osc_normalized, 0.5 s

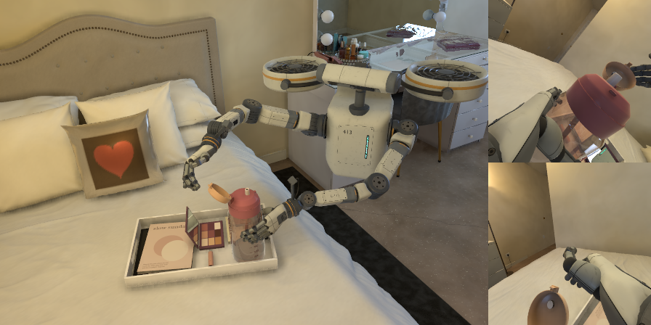R 638 -403 964, 60 41 -68, 74 -61 28, 0, tips 55 90 69, 21 67 125, 4 67 125, -13 68 121, -28 89 109. L 565 -297 787, 11 -97 -21, -99 -12 0, 96, tips 15 26 115, 21 -126 110, 4 -117 119, -13 -118 115, -28 -115 94. Camera 1506 123 1631, -79 -34 -51, -36 93 -8

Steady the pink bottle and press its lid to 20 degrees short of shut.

[0.087, 0.076, -0.174, -0.028, 0.055, 0.064, 1.00, 0.000, 0.000, 0.000, 0.000, 0.000, 0.000, 0.000, 0.000, 0.000, 0.000, 0.000, 0.000, 0.000, 0.000, 0.000, 0.000, 0.000, 0.000, 0.000, 0.000, 0.000, -1.00, 0.000, -0.059, 0.026, -0.001, 0.041, 0.026, 0.001, 0.045, 0.020, 0.000, 0.020, 0.011, 0.002, 0.004, 0.006]
